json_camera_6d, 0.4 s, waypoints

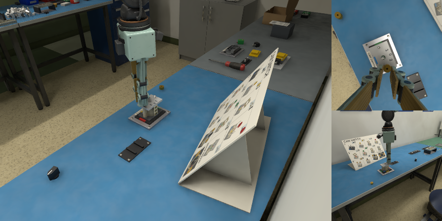R -83 -44 820, 1 81 59, 38 54 -75, 20. Base. Camera 553, -1 -81 -59
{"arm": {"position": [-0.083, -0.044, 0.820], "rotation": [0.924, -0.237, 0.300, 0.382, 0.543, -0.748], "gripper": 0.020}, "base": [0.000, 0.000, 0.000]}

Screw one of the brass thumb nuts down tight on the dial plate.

{"arm": {"position": [-0.083, -0.046, 0.825], "rotation": [0.970, 0.136, -0.204, -0.245, 0.577, -0.779], "gripper": 0.015}, "base": [0.000, 0.000, 0.000]}
